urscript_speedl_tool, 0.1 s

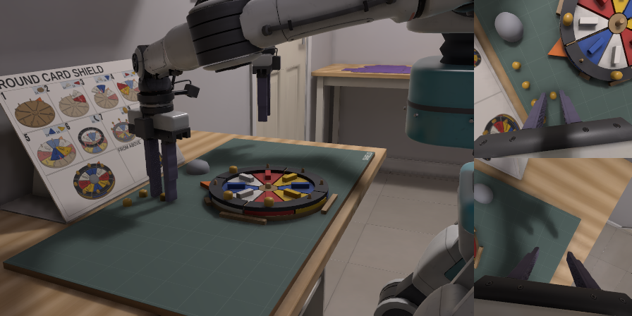R 71 255 1256, 1 100 0, 17 0 99, 71. L -155 331 862, 1 100 0, 77 -1 -64, 33. Base. Camera 359, -1 29 96, 100 2 0

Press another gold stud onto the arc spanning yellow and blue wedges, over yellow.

speedl(in_tool([0.000, 0.000, 0.000, 0.00, 0.00, 0.00]), a=5) # right
rq_move(113) # right
speedl(in_tool([0.000, 0.000, 0.000, 0.00, 0.00, 0.00]), a=5) # left
rq_move(255) # left
set_base([0.000, 0.000, 0.00])
